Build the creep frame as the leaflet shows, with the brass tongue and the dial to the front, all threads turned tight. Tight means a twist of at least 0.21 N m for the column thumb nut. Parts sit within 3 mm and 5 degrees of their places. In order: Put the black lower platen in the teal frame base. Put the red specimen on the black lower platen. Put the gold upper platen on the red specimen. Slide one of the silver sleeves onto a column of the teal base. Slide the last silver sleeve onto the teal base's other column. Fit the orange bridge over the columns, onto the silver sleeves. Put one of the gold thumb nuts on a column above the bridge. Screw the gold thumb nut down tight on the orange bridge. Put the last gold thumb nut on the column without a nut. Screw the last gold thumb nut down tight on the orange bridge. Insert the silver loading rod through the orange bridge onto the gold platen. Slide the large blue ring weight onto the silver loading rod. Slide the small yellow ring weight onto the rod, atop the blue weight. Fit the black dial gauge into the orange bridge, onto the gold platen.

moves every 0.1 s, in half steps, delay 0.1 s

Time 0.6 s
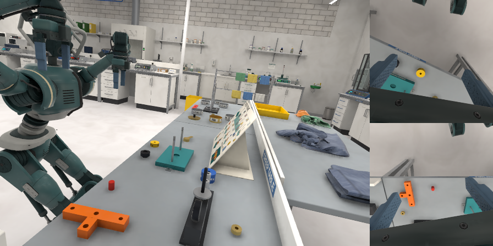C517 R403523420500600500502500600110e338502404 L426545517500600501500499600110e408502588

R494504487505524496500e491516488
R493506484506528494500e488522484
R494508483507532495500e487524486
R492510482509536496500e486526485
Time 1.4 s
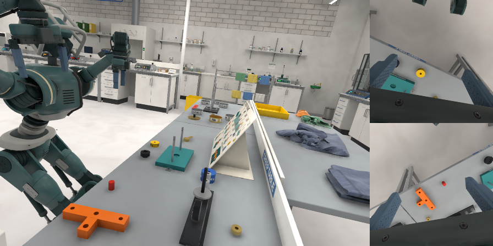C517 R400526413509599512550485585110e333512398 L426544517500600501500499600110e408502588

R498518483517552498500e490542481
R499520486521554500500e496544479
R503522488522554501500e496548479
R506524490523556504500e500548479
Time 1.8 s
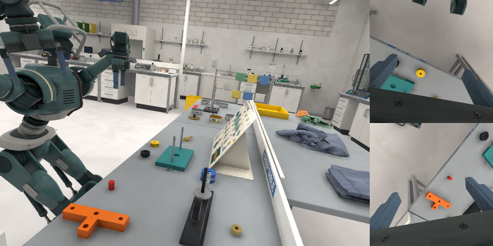C517 R400531410516597520578475557110e331521394 L426544517500600501500499600110e408502588

R508524493524558507500e507548481
R513522498525558508500e511550481
R518520501525556508500e517548482
R522520506526554511500e521544484
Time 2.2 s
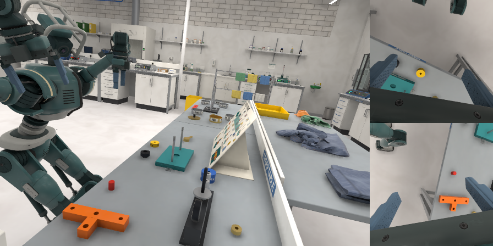C517 R402535409522593528594472519110e332532390 L426545517500600501500499600110e408502588

R523518511527554513500e527542486
R525514517527554513500e533540487
R529510522526552515500e535540488
R532508525525552517500e541534489
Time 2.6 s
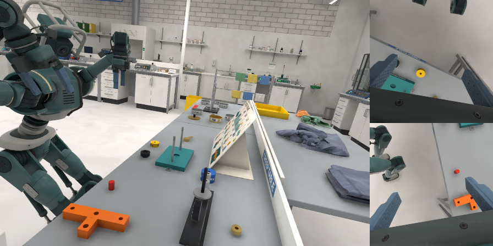C517 R408539412528589537594483470110e337541387 L426545517500600501500499600110e408502588

R532504528524550519500e542528492
R533500531524548519500e543522493
R531496534523548520500e546516497
R531492539521546519500
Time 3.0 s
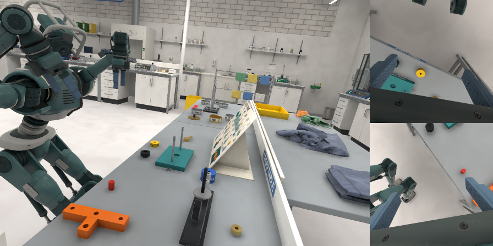C517 R414540417530586541580501440110e347547385 L426545517500600501500499600110e408502588

R530488540519544518500
R529488545517542519500e553500505
R531492555511536520500e554488506 Le500496500
R531498562505526519500e554478511
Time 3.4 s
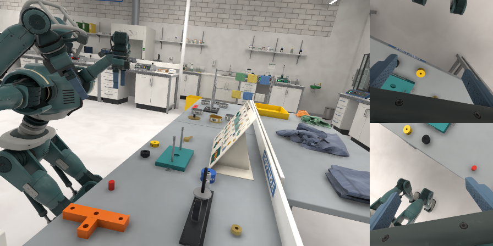C517 R420538426532585543555521419110e358549385 L426544517500600501500499600110e408502588

R529504565497514517500e559472514
R524510562489504515500e554468515
R519514555486500513500e542464515
R514512547485500510500e538462518
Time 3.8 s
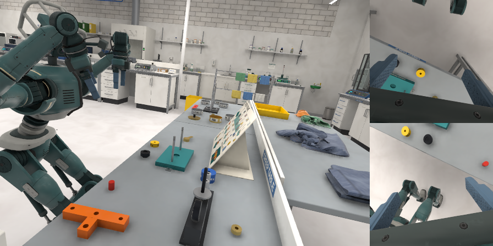C517 R426539441524590536542524412110e370543388 L426545517500600501500499600110e408502588

R510510543483500509500e534464517
R507510536483500506500e529466517
R505510531483502506500e520464517
R504510525484504504500e516464516
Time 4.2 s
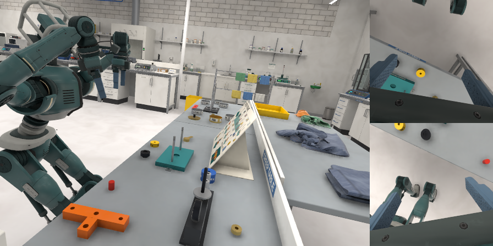C517 R428541450519595524540515410110e377536391 L426544517500600501500499600110e408502588

R504506521486504504500e513468514
R503506515486504504500e511472513
R500506512487504502500e506474513
R501504510490504501500e505476512
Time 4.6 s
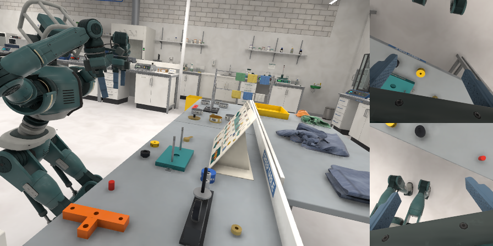C517 R429543454517598513537506407110e380528395 L426545517500600501500499600110e408502588

R500502507492504502500e504482509
R500502504493502500500
R499502502496502500500
R499500502
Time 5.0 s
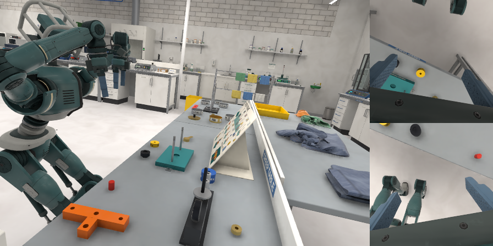C517 R429543455516598507535501406110e381524397 L426545517500600501500499600110e408502588

hold
hold
hold
R500494500e497488501 L500492500e502492501
R500478500e497474501 L500478500e502478501
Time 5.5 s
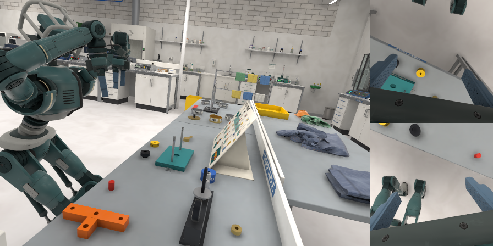C517 R429543455516598506534500406110e381524397 L426544517500600501500499600110e408502587

R500462500e500462500 L500462500e500464500
R500450500e501456503 L500452500e498456499
R500450500e501454503 L500450500e498456499
R500452500e502456501 L500452500e498458499
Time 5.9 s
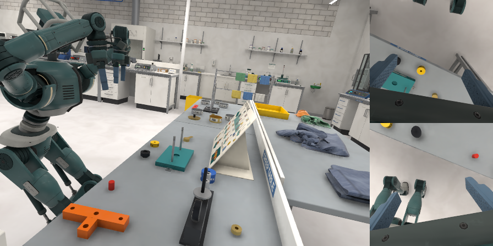C517 R429536455516598506534500406110e381517397 L426537517500600501500499600110e408495587

R500462500e500460500 L500460500e500460500
R500464500e500462500 L500464500e502460501
R501472498e498464496 L500472500e503462502
R501484498e498478496 L500484500e503476502
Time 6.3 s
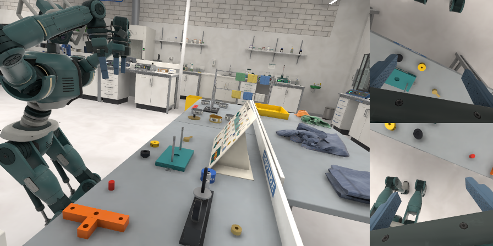C517 R429527455516598506534500406110e381508397 L426528517500600501500499600110e408486587

R500498500 L500498500
hold
hold
hold
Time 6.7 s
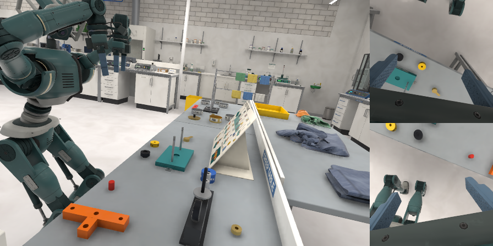C517 R429525455516598506534500406110e381505397 L426526517500600501500499600110e408484588

hold
B505500498
B515499493
B527497487
B538496483
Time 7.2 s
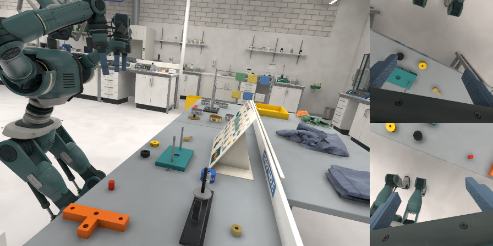C517 R430525455517598506534500406110e382505396 L426526516501600501500499600110e412484587

B547496479
B555495475
B560494472
B564493470
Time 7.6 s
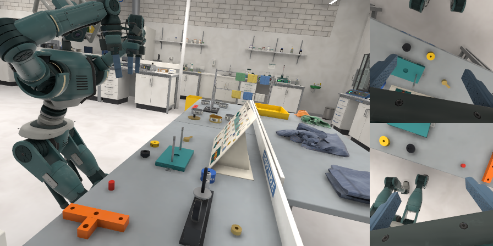C517 R446525447517598505528500404110e394505392 L447526508501600501507499600110e435484580

B565493469
B566493469
B562494471
B557494474
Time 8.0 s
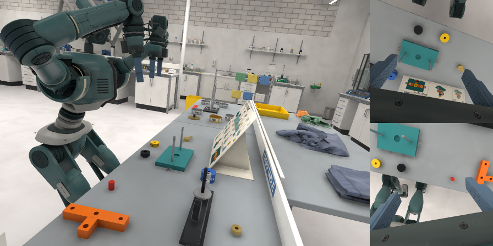C517 R467525433517598503519500402110e410505384 L474526495500600501516499599110e468484568

B551495476
B543496480
B533497485
B522498490
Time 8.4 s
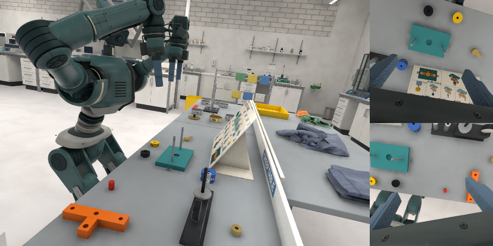C517 R482525423517598502512500401110e423505376 L493526483500600501523499597110e494484555

B510499495
hold
hold
L486526501501496505496 B501500500
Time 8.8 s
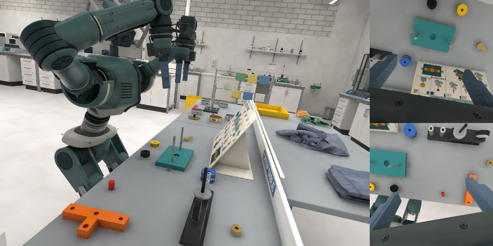C517 R487525418517598502509500400110e426505374 L500526479500600501525499597110e500484552

L474560501502490513488
L464590502503484518500
L454602503504480521491e525536501
L445612503504480525500e526540499
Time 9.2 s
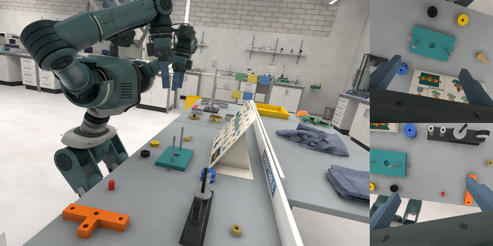C517 R488525418517598502509500400110e426505374 L495537479493600502519500598098e504488552

L447612504502480524492
L448612502500480523500
L448610502500480523493
L448614502499480525500e529562494
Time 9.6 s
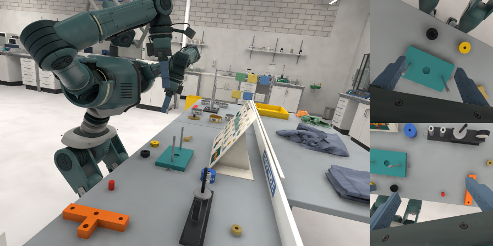C517 R487525418517598502509500400110e426505374 L483561480475597501504500600083e510498551

L449612500498480524494e525564493
L452602500497482521500e522566494
L456592500497484521497e517562494
L468570500497486517500e512550495
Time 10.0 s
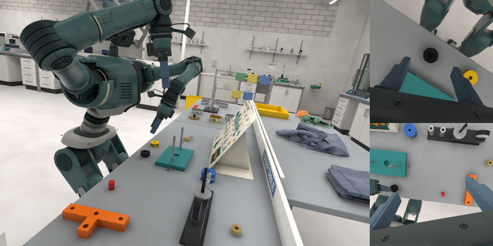C517 R487525418517598502509500400110e426505374 L472585480458591495489500599070e516512550

L479550500498490511500e508538498
L491524499e504520500
L497508501
hold
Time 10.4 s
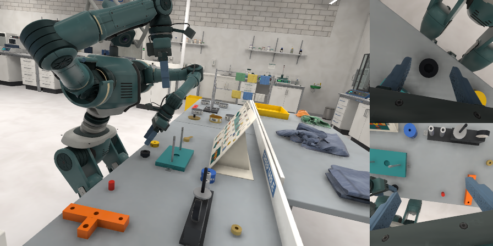C517 R487525418517598502509500400110e426505374 L467597480451587491482500598066e518520549

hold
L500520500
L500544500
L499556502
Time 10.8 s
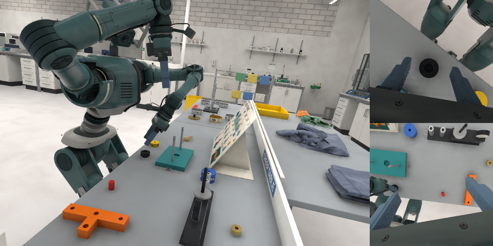C517 R487525418517598502509500400110e426505374 L467597480451587491482500598066e518521549

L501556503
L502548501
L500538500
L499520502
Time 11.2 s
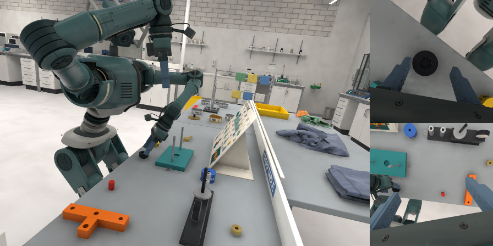C517 R487525418517598502509500400110e426505374 L467609480451587491482500598066e518528547

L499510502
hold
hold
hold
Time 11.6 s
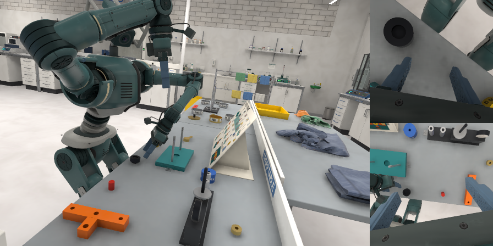C517 R487525418517598502509500400110e426505374 L467612480451587491482500598066e518530546

hold
R493522492 L500470500
R485544482 L499440497500498500500e499458513
R478568471 L490426481500492500500e493448496
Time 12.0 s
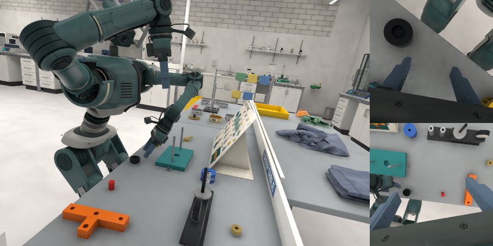C517 R487525418518598502509500400110e425506374 L466612480451587491482500598066e518529546

R472584465 L479432460500484500500
R469594461499500502500 L467456437500474500500
R471590462 L464484423499470502500
R473582466 L469498434499474502500
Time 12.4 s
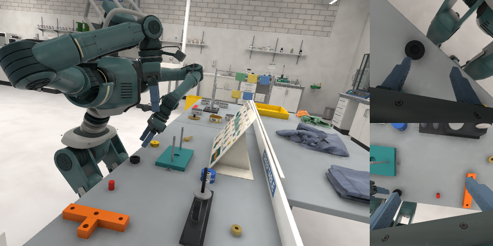C517 R481543411517599502510500400110e415518369 L463597472453587485470500595066e516519542

R478570471 L478500455500482500500
R483552478 L490500478500490500500
R487536486
R494518494
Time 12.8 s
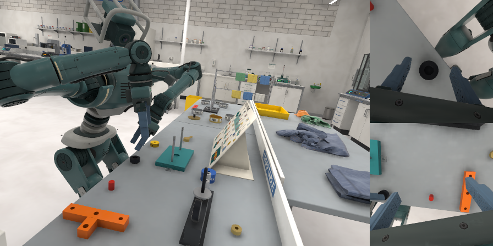C517 R477558405517599502510500400110e405528368 L458596462455587479457500591066e514517533

hold
R500500500
hold
L500504500
L502522504
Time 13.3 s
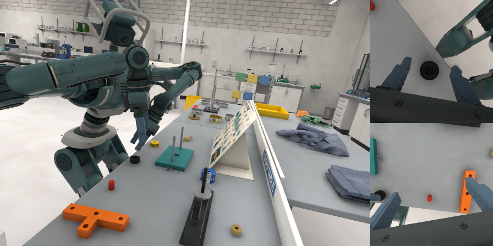C517 R476561404517599502510500400110e403529368 L458596461455587478457500590066e514517533

L505542507
L503556506
L502558504
L502550501e500520488
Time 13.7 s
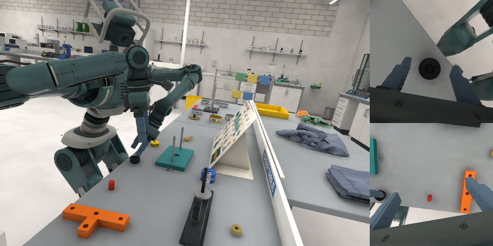C517 R476561404517599502510500400110e403529368 L459604462455587478457500590066e514521532

L502538501e499512490
L502520501e498508492
L500506500e499504497
hold
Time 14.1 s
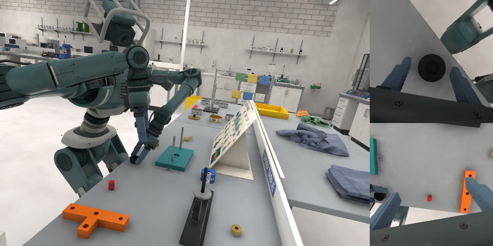C517 R476561404517599502510500400110e403529368 L459612463455587478457500590066e514525530

hold
hold
hold
L500500500498500499467
hold
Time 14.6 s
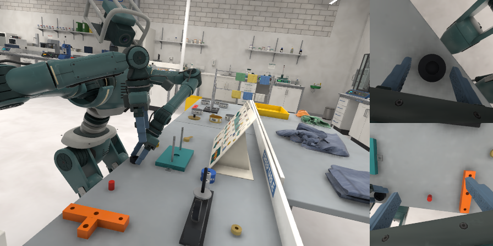C517 R476561404517599502510500400110e403529368 L459612463455587478457500590066e514525530

L500500500500500500500
hold
hold
hold
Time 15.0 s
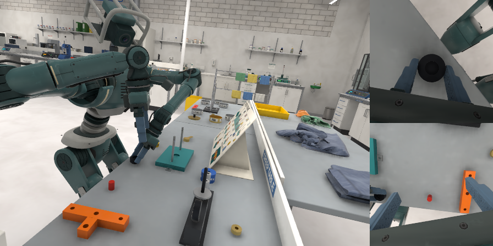C517 R476561404517599502510500400110e403529368 L459612463455587478457500590044e514525530

L500486500
L501460503
L499428509500504500500
L496406519500510500500
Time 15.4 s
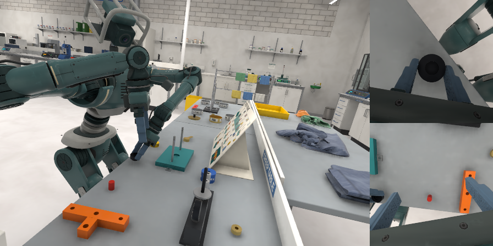C517 R476561404517599502510500400110e403529368 L459609463455587478457500590044e514523531

L499402538500520500500
L504422560502532501500
L532450565501538503500
L569482549499536502500e514520556
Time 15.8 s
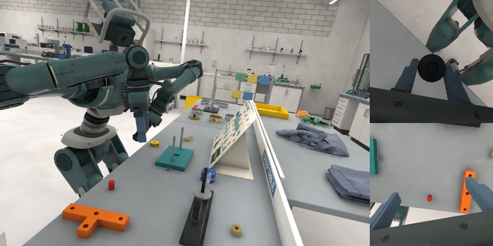C517 R476561404517599502510500400110e403529368 L459590471453587485470500596043e515515541

L598502531500530500500e511528541
L612516519500524500500e508530526
L614524511500520500500
L616528507500520500500
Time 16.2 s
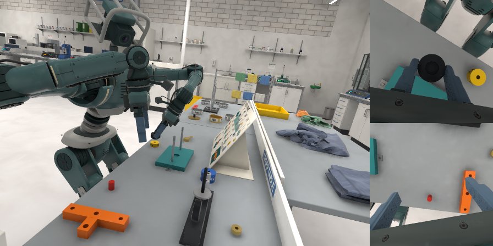C517 R476561404517599502510500400110e403529368 L480589479450587497495501600043e518520551

L604536505501518498500
L586548504501514498500
L556552503501510498500
L530548501
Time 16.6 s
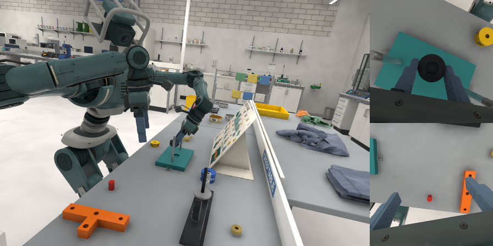C517 R476561404517599502510500400110e403529368 L499596480450587503506500600043e519528550

L511534502
L503516499
hold
L500500500
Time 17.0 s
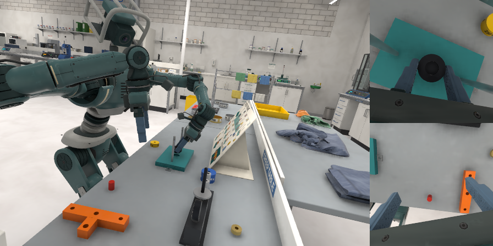C517 R476561404517599502510500400110e403529368 L503603480451587504508500600043e519532548

hold
L500502500e499492497
L500504500e499494497
L499508502
L499508502
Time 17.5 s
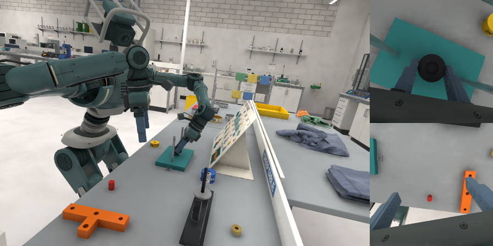C517 R476561404517599502510500400110e403529368 L503604480451587504508500600043e519532548

L499508502
L500510500
L500510500
L500510500
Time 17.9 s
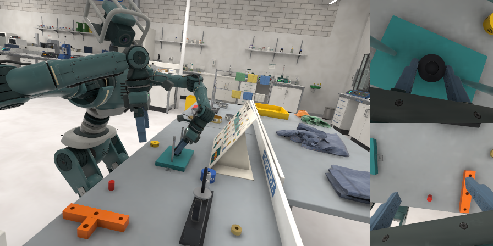C517 R476561404517599502510500400110e403529368 L503606481451587504508500600043e519533548

L498510499
L498510499
L500508500
L502508501
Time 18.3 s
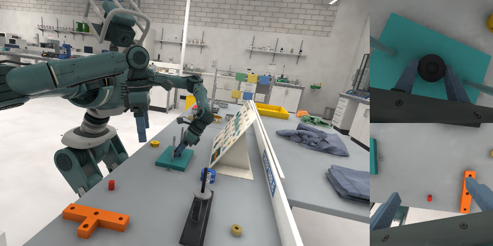C517 R476561404517599502510500400110e403529368 L502609481450587504508500600043e519534547

L500508500
L500498500
hold
hold
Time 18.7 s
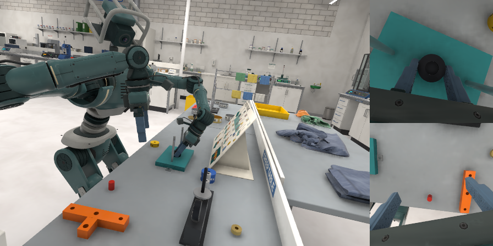C517 R475561404517599502510500400110e403529368 L502609481450587504508500600044e519535547

hold
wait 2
L500500500500500500513
hold
hold
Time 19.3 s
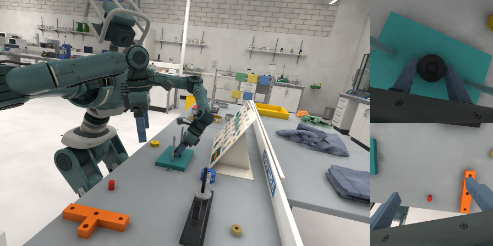C517 R476561404517599502510500400110e403529368 L502609481451587504508500600047e519535547

hold
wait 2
R494512503499484497494 L499470502
R485524505501464494484 L499436502
R477536508503446490500 L500402500
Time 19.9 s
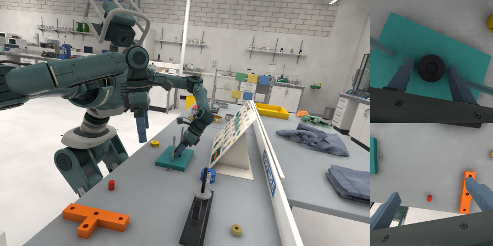C517 R476561404517599502511500401110e402530368 L502609481450587504508500600056e519534548

R473544510505434487487 L500382500e496436511
R470548512505428487500 L500372500e492430509
R467548513507426488488 L498372499501500503500e489436507
R466548515509426489500 L500374500e487442506
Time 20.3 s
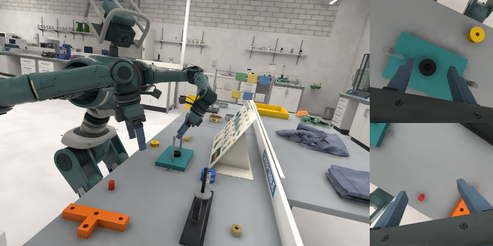C517 R470571406522596515557500418084e390537371 L502583481451587504507500600056e518521551

R464550514510426490488 L500372500e485442503
R462550513511426493500 L499372502e482442499
R462548513512426495489 L499374506500500500500e479444500
R462548513514426496500 L505386528500498496500e479448525
